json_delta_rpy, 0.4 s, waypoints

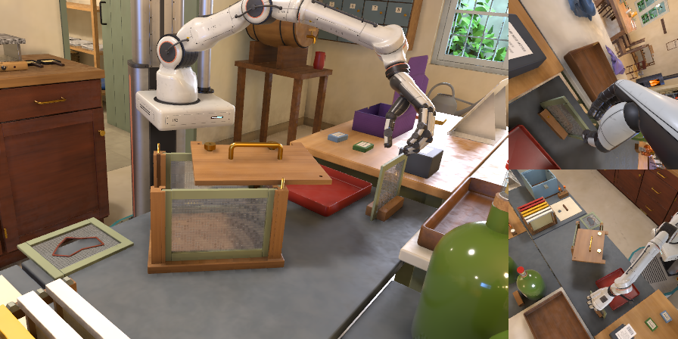R 774 397 927, 7 -38 -92, 87 47 -13, 35, tips 22 38 177, 30 94 178, 6 94 178, -18 95 173, -40 98 155. Base. Camera 1535 -537 1282, -79 48 -38, 49 87 8

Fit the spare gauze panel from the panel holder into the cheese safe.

{"arm": {"position": {"x": 5.6, "y": 0.5, "z": -46.1}, "rotation": {"roll": -0.2, "pitch": 0.2, "yaw": 0.5}, "thumb": {"thumb_x": 0.1, "thumb_y": -0.3, "thumb_z": 0.1}, "index": {"index_x": -0.1, "index_y": -0.1, "index_z": -0.2}, "middle": {"middle_x": -0.3, "middle_y": 0.6, "middle_z": 0.6}, "ring": {"ring_x": 0.0, "ring_y": 0.4, "ring_z": 0.1}, "little": {"little_x": 0.1, "little_y": -0.1, "little_z": 0.0}}}
